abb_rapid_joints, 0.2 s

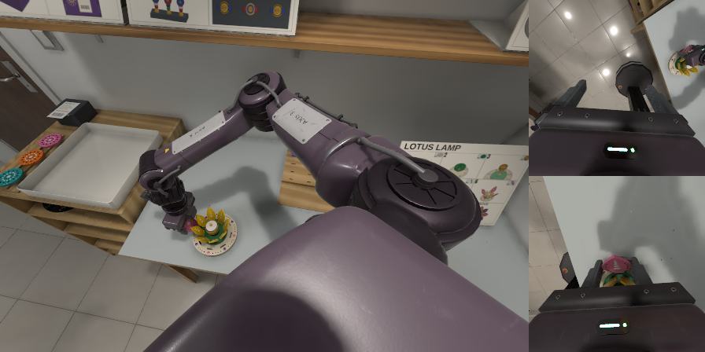R joints 84 20 -112 85 -62 -6 119, 487 -68 69, 5 4 -100, 58 -81 0, 50. L joints -19 137 34 113 -76 42 141, 428 280 422, 0 0 -100, 0 -100 0, 110. Torso joints 815. Base. Head -45 54. Camera 108 -51 717, 42 -42 -81, -71 -71 0
T_ROB_R: MoveAbsJ [83.6,20.4,-112.4,85.1,-61.7,-5.8,119.0], vmax, fine, tool0;
T_ROB_R: g_MoveTo 50.5;
T_ROB_L: MoveAbsJ [-19.0,137.1,34.4,112.6,-75.8,42.5,140.5], vmax, fine, tool0;
T_ROB_L: g_MoveTo 110.0;
Set_torso [814.6];
Set_base [0.0,0.0,0.0];
Set_head [-45.0,53.5];

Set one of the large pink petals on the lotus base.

T_ROB_R: MoveAbsJ [83.6,20.6,-112.4,85.3,-61.6,-5.9,119.0], vmax, fine, tool0;
T_ROB_R: g_MoveTo 40.9;
Set_base [-0.1,-0.2,0.0];
